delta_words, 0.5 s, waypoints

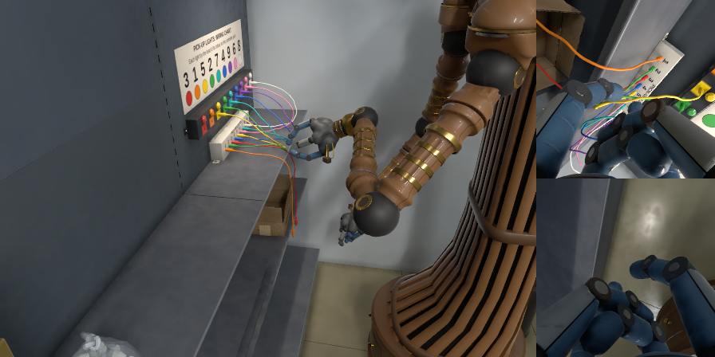R 322 1260 1603, -29 95 9, 68 27 -68, 0, tips 0 27 136, 20 1 179, 0 -24 92, -20 0 178. L 58 590 1305, -81 46 36, -49 -18 -85, 0, tips 0 -28 136, 17 0 179, 0 25 92, -17 0 179. Base. Camera 1641, -2 48 88, 100 5 0

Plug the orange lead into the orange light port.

R right 0t500507486i500500500m500501513r500500500 L right 34 down 56 near 10 tipaway 14 ccw 16 tipright 1t500494486i501500500m500498513r500500500 B500500500
